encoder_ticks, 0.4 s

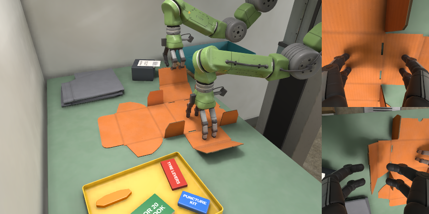R joints 2 -14 45 86 117 160 21, 445 -184 123, 1 12 -99, 1 99 12, 45, tips 18 -30 131, 18 31 131, -18 31 131, -18 -31 131. L joints -14 -12 39 72 138 123 62, 447 103 16, 0 0 -100, 0 100 0, 121, tips 19 69 147, 18 -69 147, -18 -69 146, -18 69 146. Torso joints 767. Base. Camera 806 719 540, -26 -80 -54, -95 32 0
2076,1892,2557,3029,3379,3870,2285,45,18,-30,131,18,31,131,-18,31,131,-18,-31,131,1887,1911,2490,2868,3615,3444,2751,121,19,69,147,18,-69,147,-18,-69,146,-18,69,146,767,0,0,2048

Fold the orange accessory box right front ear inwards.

1948,1645,2690,3186,3423,3691,2517,29,18,-22,129,18,20,128,-18,20,128,-18,-20,128,1885,1925,2447,2882,3620,3426,2768,121,19,67,147,18,-70,147,-18,-69,147,-18,70,147,763,0,0,2048
